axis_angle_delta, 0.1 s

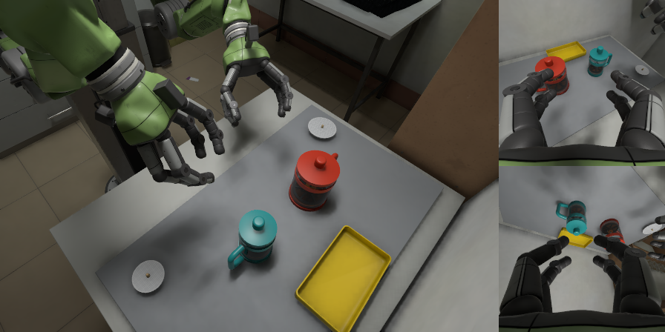R 606 -123 254, 45 28 -85, -53 85 0, 36, tips 18 -26 147, 18 26 146, -18 26 146, -18 -26 146. L 555 61 200, 78 -42 -47, -47 -88 0, 85, tips 18 51 147, 18 -50 147, -18 -50 147, -18 51 147. Base. Camera 825 -265 600, -39 44 -81, 71 70 4

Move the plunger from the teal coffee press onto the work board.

right position: -0.2 0.0 0.1; rotation: 0.07 -1.00 0.05 0.1; gripper: 3.7; thumb: 0.0 0.0 0.0; index: 0.0 0.0 0.1; middle: 0.0 0.0 0.1; ring: 0.0 0.0 0.1
left position: -0.2 0.0 0.1; rotation: 0.20 -0.98 -0.01 0.1; gripper: 8.6; thumb: 0.0 0.0 0.0; index: 0.0 -0.1 0.0; middle: 0.0 -0.1 0.0; ring: 0.0 0.1 0.0
base: 0.0 0.0 0.0
